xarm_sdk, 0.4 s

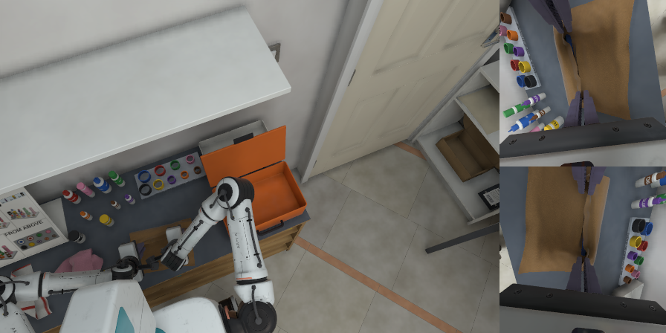R 416 -89 36, 49 -7 -87, 86 -13 50, 6. L 423 68 34, 49 -8 -87, -86 12 -50, 6. Base. Camera 63 -234 1281, 38 -15 -91, -38 -93 -1
right.set_servo_cartesian([416.4, -89.4, 36.1, 150.1, 0.0, 81.6])
right.set_gripper_position(43)
left.set_servo_cartesian([423.1, 67.8, 33.6, -150.1, -0.3, -98.4])
left.set_gripper_position(43)
base.move(0.0, 0.0, 0.0)

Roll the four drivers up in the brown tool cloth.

right.set_servo_cartesian([402.6, -86.8, 32.1, 150.1, 0.1, 81.6])
right.set_gripper_position(55)
left.set_servo_cartesian([411.6, 70.6, 30.7, -150.0, -0.3, -98.4])
left.set_gripper_position(55)
base.move(-0.1, 0.0, 0.0)
